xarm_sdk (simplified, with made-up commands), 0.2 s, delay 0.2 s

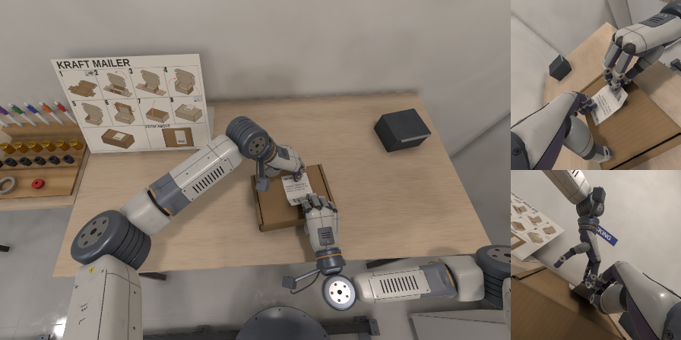R 478 -47 100, 81 8 -59, 58 6 81, 0, tips 16 42 124, 21 53 126, 4 54 125, -13 49 121, -27 50 109. L 554 12 98, 0 11 -99, -12 99 11, 81, tips 15 1 124, 21 -95 125, 4 -95 125, -12 -95 121, -27 -94 107. Base. Camera 253 86 728, 47 -1 -88, -5 -100 -2
right.set_servo_cartesian([477.9, -47.4, 99.9, 126.0, 0.0, 95.5])
right.set_gripper_position(0)
right.move_thumb(15.6, 42.4, 123.5)
right.move_index(21.4, 53.1, 125.6)
right.move_middle(4.1, 54.0, 125.1)
right.move_ring(-12.6, 48.9, 121.5)
right.move_little(-27.1, 49.6, 109.2)
left.set_servo_cartesian([554.4, 12.1, 97.6, 173.9, 0.8, -173.1])
left.set_gripper_position(715)
left.move_thumb(15.2, 1.2, 124.3)
left.move_index(21.2, -94.6, 125.1)
left.move_middle(4.3, -94.5, 125.3)
left.move_ring(-12.2, -95.1, 121.2)
left.move_little(-27.4, -94.5, 107.2)
base.move(0.0, 0.0, 0.0)

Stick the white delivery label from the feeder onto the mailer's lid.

right.set_servo_cartesian([477.7, -47.5, 98.9, 126.1, 0.0, 95.5])
right.move_thumb(16.6, 50.4, 120.5)
right.move_index(20.1, 45.5, 122.7)
right.move_middle(4.3, 50.6, 123.5)
right.move_ring(-12.6, 46.9, 120.5)
left.set_servo_cartesian([554.7, 9.1, 83.6, 174.0, 0.9, -173.1])
left.set_gripper_position(714)
left.move_thumb(15.1, 0.9, 124.3)
left.move_index(21.4, -94.4, 125.2)
left.move_middle(4.3, -94.1, 125.3)
left.move_ring(-12.1, -95.2, 121.2)
left.move_little(-27.9, -95.5, 106.7)
base.move(0.0, -0.2, 0.0)
